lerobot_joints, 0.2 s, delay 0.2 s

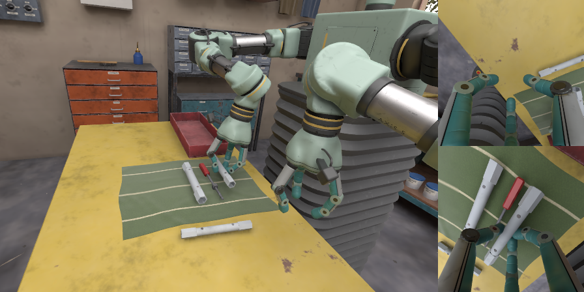R joints 85 14 -104 116 -144 99 77, 414 -4 40, 21 -1 -98, -98 0 -21, 11, tips 0 -21 147, 7 7 142, -8 7 142. L joints 62 52 -64 134 -148 131 29, 357 235 96, 0 0 -100, 100 0 0, 50, tips 0 33 147, 28 -17 147, -28 -16 147. Torso joints 352. Base. Camera 653 512 373, -36 -83 -42, -93 36 8
{"right_j1.pos": 84.6, "right_j2.pos": 13.5, "right_j3.pos": -104.3, "right_j4.pos": 116.4, "right_j5.pos": -144.1, "right_j6.pos": 98.7, "right_j7.pos": 76.8, "right_grip.pos": 8, "right_thumb_x.pos": 0.0, "right_thumb_y.pos": -20.9, "right_thumb_z.pos": 146.7, "right_index_x.pos": 6.6, "right_index_y.pos": 7.4, "right_index_z.pos": 142.1, "right_middle_x.pos": -7.5, "right_middle_y.pos": 7.3, "right_middle_z.pos": 142.1, "left_j1.pos": 61.6, "left_j2.pos": 52.5, "left_j3.pos": -63.6, "left_j4.pos": 134.5, "left_j5.pos": -148.1, "left_j6.pos": 131.1, "left_j7.pos": 28.9, "left_grip.pos": 35, "left_thumb_x.pos": 0.0, "left_thumb_y.pos": 32.9, "left_thumb_z.pos": 146.5, "left_index_x.pos": 28.2, "left_index_y.pos": -16.7, "left_index_z.pos": 146.8, "left_middle_x.pos": -28.4, "left_middle_y.pos": -16.5, "left_middle_z.pos": 146.8, "t1.pos": 352.1, "forward.pos": 0.0, "left.pos": 0.0, "turn_left.pos": 0.0}

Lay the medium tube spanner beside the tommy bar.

{"right_j1.pos": 83.3, "right_j2.pos": 12.4, "right_j3.pos": -109.2, "right_j4.pos": 116.4, "right_j5.pos": -154.7, "right_j6.pos": 97.7, "right_j7.pos": 81.2, "right_grip.pos": 0, "right_thumb_x.pos": 0.0, "right_thumb_y.pos": -3.9, "right_thumb_z.pos": 138.8, "right_index_x.pos": 4.6, "right_index_y.pos": -3.6, "right_index_z.pos": 139.1, "right_middle_x.pos": -5.5, "right_middle_y.pos": -2.7, "right_middle_z.pos": 139.1, "left_j1.pos": 61.6, "left_j2.pos": 52.5, "left_j3.pos": -63.6, "left_j4.pos": 134.4, "left_j5.pos": -148.1, "left_j6.pos": 131.1, "left_j7.pos": 28.8, "left_grip.pos": 35, "left_thumb_x.pos": 0.0, "left_thumb_y.pos": 32.9, "left_thumb_z.pos": 146.6, "left_index_x.pos": 28.1, "left_index_y.pos": -16.9, "left_index_z.pos": 147.1, "left_middle_x.pos": -28.1, "left_middle_y.pos": -16.1, "left_middle_z.pos": 147.1, "t1.pos": 352.2, "forward.pos": 0.0, "left.pos": -0.1, "turn_left.pos": 0.0}
